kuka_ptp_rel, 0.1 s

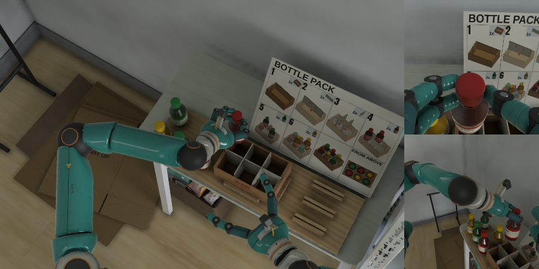R joints 86 58 4 141 85 -76 125, 385 -49 455, 47 85 -24, 88 -48 3, 126, tips 0 -75 146, 12 74 147, -12 74 147. L joints 118 62 -73 114 -132 77 -11, 638 83 287, 82 -10 -56, -12 -99 0, 21, tips 0 19 144, 12 -20 146, -12 -19 145. Torso joints 380. Camera 2 -255 1768, 34 25 -91, 45 -89 -7

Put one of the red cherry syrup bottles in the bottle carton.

R: PTP_REL {A1 -0.36, A2 -0.08, A3 -0.01, A4 0.13, A5 -0.13, A6 0.08, A7 -0.06}
L: PTP_REL {A1 -0.51, A2 -2.46, A3 -0.61, A4 -0.58, A5 -1.38, A6 -0.08, A7 0.84}
L: GRIP(6.2)
SET_torso({t1 1.2})
